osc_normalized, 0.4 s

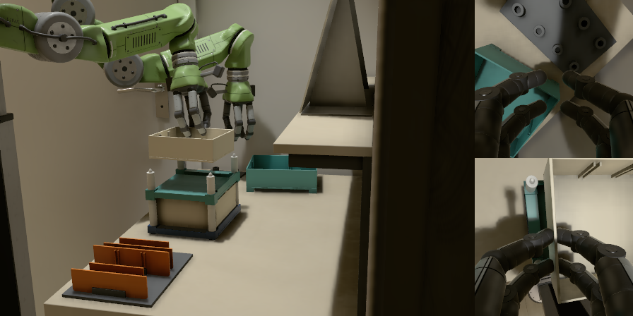R 411 135 193, 21 -26 -94, -10 -97 24, 0, tips 18 -6 146, 18 7 146, -18 7 146, -18 -6 146. L 443 410 128, 0 0 -100, -60 80 0, 15, tips 19 16 147, 18 -15 146, -18 -15 146, -18 15 146. Base. Camera 795 -1053 447, -23 94 -25, 97 23 -2

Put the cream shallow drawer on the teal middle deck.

[-0.019, 0.004, -0.028, 0.061, -0.005, 0.013, 1.00, 0.000, 0.000, 0.000, 0.000, 0.000, 0.000, 0.000, 0.000, 0.000, 0.000, 0.000, 0.000, -0.001, 0.002, 0.000, 0.000, 0.000, 0.000, 0.76, 0.000, 0.000, 0.000, 0.000, 0.000, 0.000, 0.000, 0.000, 0.000, 0.000, 0.000, 0.000, 0.000, 0.000, 0.000]
